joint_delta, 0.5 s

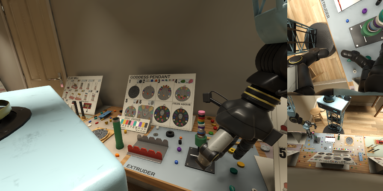R joints 6 40 -11 129 36 42 -48, 449 -27 875, -29 37 -88, 95 4 -30, 31, tips 0 -28 158, 30 124 157, 0 26 160, -30 125 157. Torso joints 564. Camera 153 -163 1141, 59 77 -26, 78 -62 -8

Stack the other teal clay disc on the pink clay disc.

R404447465482381446477501t500500499i500500500m500500500r500500500
